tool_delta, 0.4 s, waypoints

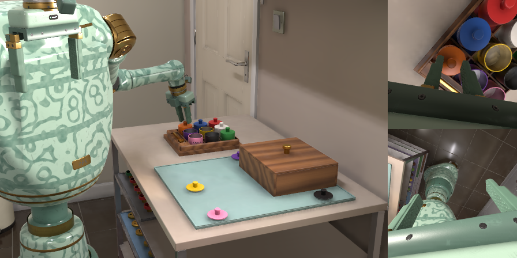R -254 191 854, 0 100 0, -57 0 -82, 110. L -40 587 1869, 18 97 18, 75 -2 -66, 30. Base. Camera 670, 0 32 95, 100 1 0

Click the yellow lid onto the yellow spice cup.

R500501500 L456552469500494501500
